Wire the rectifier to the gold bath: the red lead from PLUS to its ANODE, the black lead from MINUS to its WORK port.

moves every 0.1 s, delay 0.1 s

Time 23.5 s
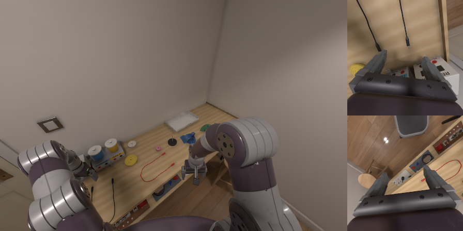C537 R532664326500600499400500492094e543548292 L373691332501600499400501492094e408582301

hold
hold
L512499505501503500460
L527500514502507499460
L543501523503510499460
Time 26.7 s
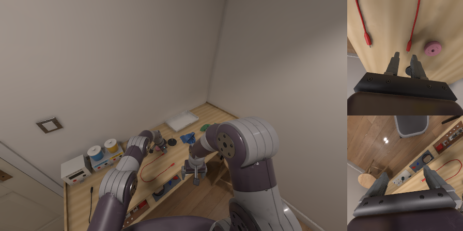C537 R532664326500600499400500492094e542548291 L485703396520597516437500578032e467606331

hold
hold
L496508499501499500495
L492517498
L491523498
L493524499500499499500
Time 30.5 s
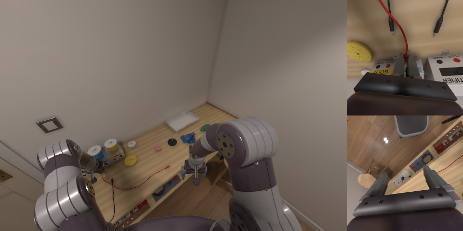C537 R532664326500600499400500492094e543548291 L380700348492597524406501466012e413586306

L455515481500480501500
L468510486500482501500
L480505491500485501500
L490501495
L497500497500497501500
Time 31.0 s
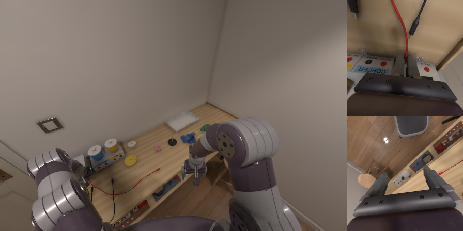C537 R532664326500600499400500492094e543548291 L362707341485597521421500439012e403594303

hold
hold
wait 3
L502498499
hold
hold
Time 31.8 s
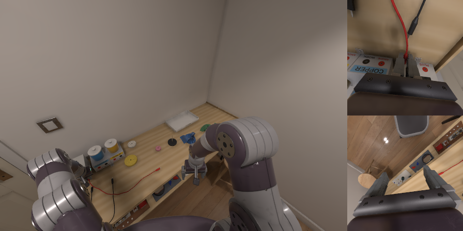C537 R532664326500600499400500492094e543548291 L362707341484597520421500438012e403594303

hold
L495499496
L490500491
L485501487
L482501484
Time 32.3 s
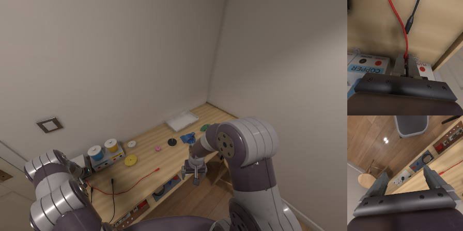C537 R532664326500600499400500492094e543548291 L359707338484597520421500439012e401595301

L480501483501500501500
L480501484
L481502485
L483502487
L487501492
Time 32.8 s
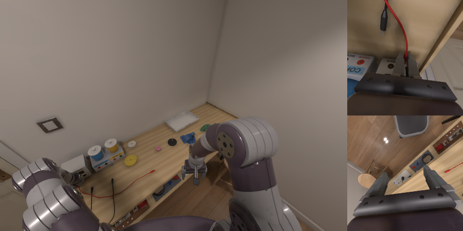C537 R532664326500600499400500492094e543548291 L349709331484596521421500439012e396598296

L492500498
L496499502
L496498504
L497498505
L497499505
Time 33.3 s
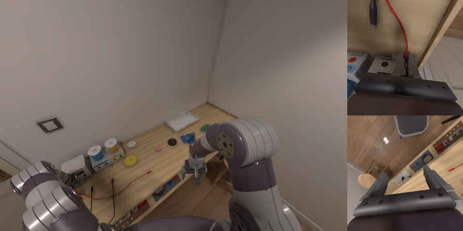C537 R532664326500600499400500492094e543548291 L345709331483596521421500438012e394601294

L496498506
L495498506
L495498508
L495497509
L494497509
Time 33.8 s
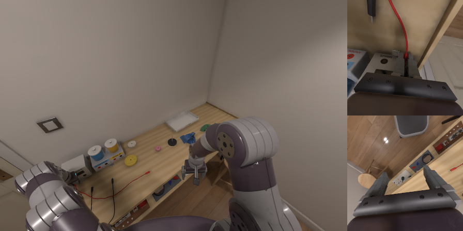C537 R532664326500600499400500492094e543548292 L342709334484597520421500438012e393604296

L493496511
hold
hold
L497497504
L500498501
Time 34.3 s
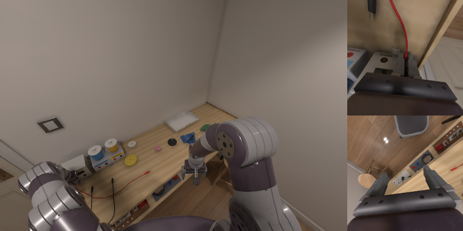C537 R532664327500600499400500492094e542548292 L341709335485597519421500438012e393606298

L501498499
L503498498
hold
L503498498501500500500
hold
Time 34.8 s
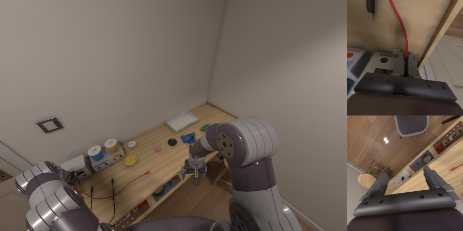C537 R532664326500600499400500492094e543548291 L342709334483596521421500438012e394604296

hold
L501498499
hold
hold
hold
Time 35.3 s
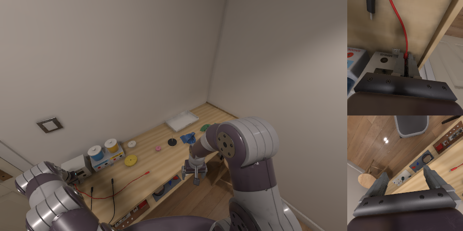C537 R532664326500600499400500492094e543548291 L342709334483596522421500438012e393604296

L501499499
hold
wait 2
L501498499500500500518
hold
L502498498
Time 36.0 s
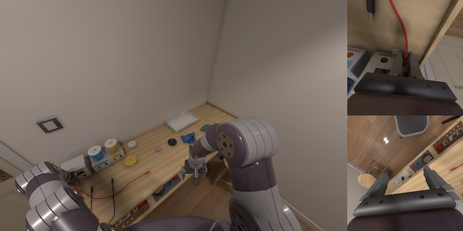C537 R532664326500600499400500492094e543548291 L342709334483596522421500438020e393604296

hold
hold
hold
hold
L505492498500500500503
L511482496
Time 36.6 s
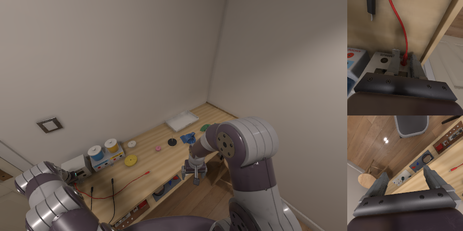C537 R532664326500600499400500492094e543548291 L342709334483596522421500438030e393604296

L525475497500504500500
L542474501500510500500
L554477505499516500500
L560483508499521500500
L561490510499524499500
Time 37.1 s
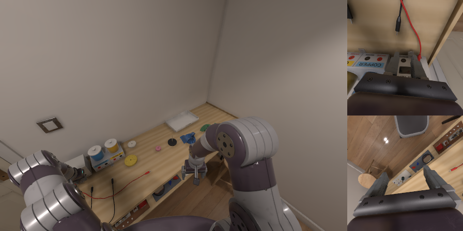C537 R532664326500600499400500492094e543548291 L361697335486596524412499452033e401588296

L561494511500525499500
L561496512500526499500
L562497512500526499500
L562499513500525499500
L563500513500525500500
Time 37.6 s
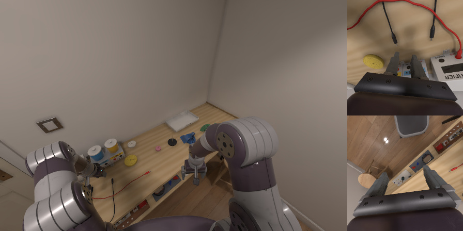C537 R532664326500600499400500492094e543548291 L392695342498596527400500495033e416580299

L562501513500525500500
L562502513500526499500
L561504513500526499500
L560505513500525499500
L561506513500525499500
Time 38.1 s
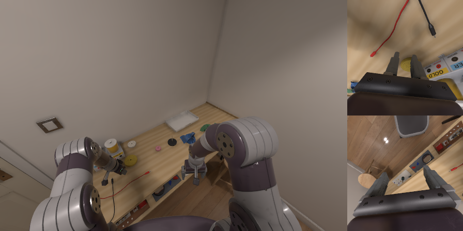C537 R532664326500600499400500492094e543548291 L423697349510597524408499539033e431580304

L561507513500525499500
L557509512500525499500
L550511510500526499500
L537511507500523499500
L522510504501519500500
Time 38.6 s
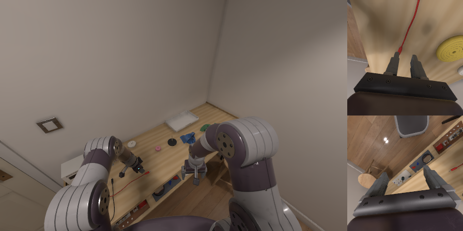C537 R532664326500600499400500492094e542548291 L451702356519597516434500575033e445585311

L511507501501513500500
hold
hold
L500501499500500499494
L502507498500501499500
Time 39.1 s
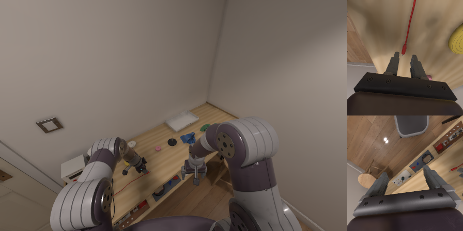C537 R532664326500600499400500492094e543548291 L455705356522597514446500584033e448589313

L503515497
L502520498500501500500
L501520498500502500500e499517507
L501515498e499512506
L500509499
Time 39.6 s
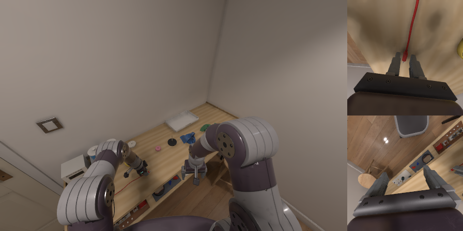C537 R532664326500600499400500492094e543548291 L456714355523596513449501586027e448596316

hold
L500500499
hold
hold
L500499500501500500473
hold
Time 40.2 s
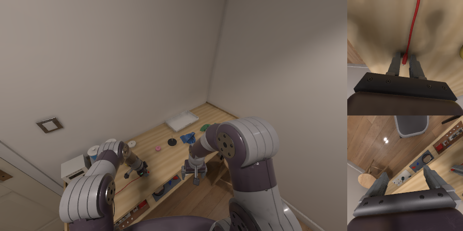C537 R532664326500600499400500492094e543548291 L456715356523596513448501586027e448598316

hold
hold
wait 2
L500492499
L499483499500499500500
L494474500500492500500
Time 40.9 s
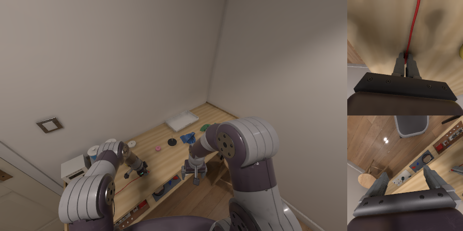C537 R532664326500600499400500492094e543548291 L455714356523596514448500586011e448597316

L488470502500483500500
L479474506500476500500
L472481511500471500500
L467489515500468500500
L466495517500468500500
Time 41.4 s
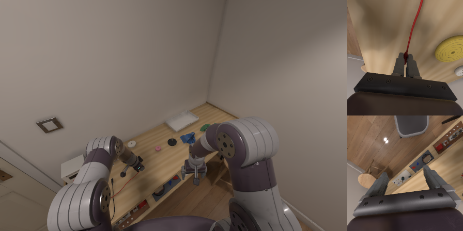C537 R532664326500600499400500492094e542548291 L449702358518596520428500569012e445586313

L466498519500468500500
L466500519501468500500
L467502520501468500500
L468503520501468501500
L468505520501468501500
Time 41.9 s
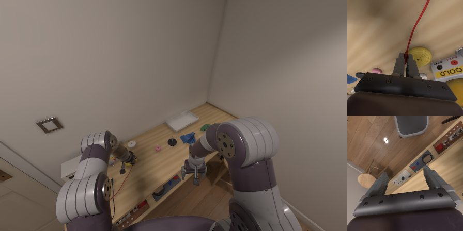C537 R532664326500600499400500492094e543548291 L429701368504596527401501512011e438586318

L469507520501467500500
L473507518501468500500
L477507514501469500500
L483505510501473501500
L489504505501478501500
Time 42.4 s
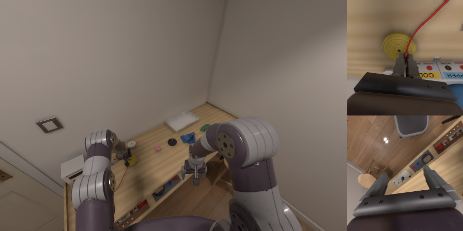C537 R532664326500600499400500492094e543548291 L415705377490596525408501460011e434592325

L495501502500487501500
L499500500500495500500
hold
hold
L495500493498500498500
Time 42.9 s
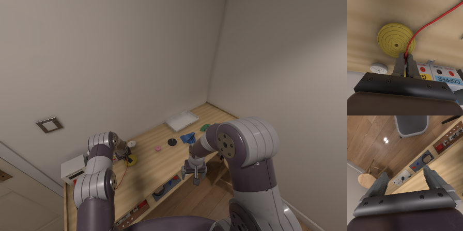C537 R532664326500600499400500492094e543548291 L411706379483596522422500438011e434596326

L488500487496500497500
L480502481494501495500
L476503480492501495500
L474504482493500495500
L477503487494500496500
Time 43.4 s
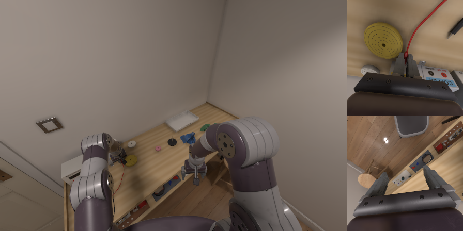C537 R532664326500600499400500492094e543548291 L403708373489598514421500438011e427596325

L483502494
L489500500
L496500501
hold
hold
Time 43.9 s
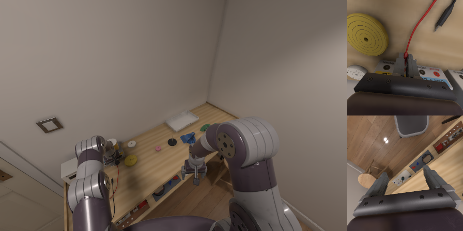C537 R532664326500600499400500492094e543548291 L395709370493599509421500438011e422600323

hold
L499498502
L497498504500499500500
L496498504
L497499504
